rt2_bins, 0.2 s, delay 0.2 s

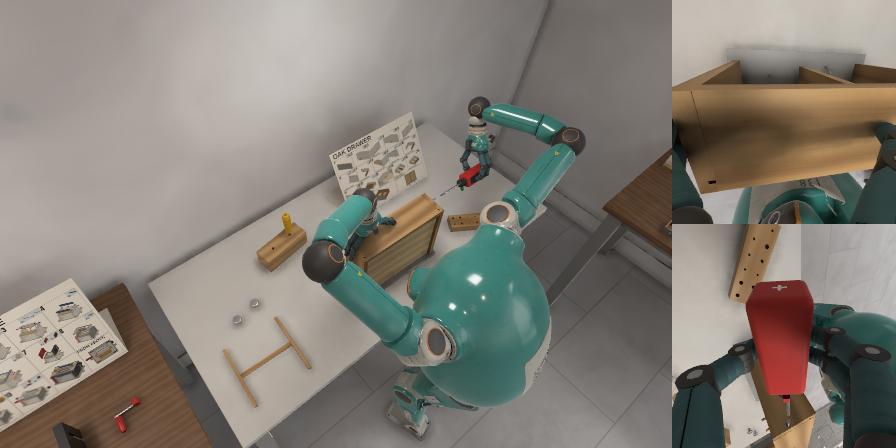R 234 -473 272, -33 34 -88, -87 26 42, 35, tips 0 -27 145, 12 25 146, -12 25 146. L 365 -23 263, -5 -18 -98, -28 -94 19, 126, tips 0 92 134, 12 -91 135, -12 -91 136. Base. Camera -38 657 1403, 38 -47 -80, -79 -61 -2

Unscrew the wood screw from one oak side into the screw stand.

0 129 129 128 128 128 128 214 128 128 128 128 128 128 128 128 128 128 128 128 128 128 128 0 128 128 128 128 128 128 128 128 128 128 128 128
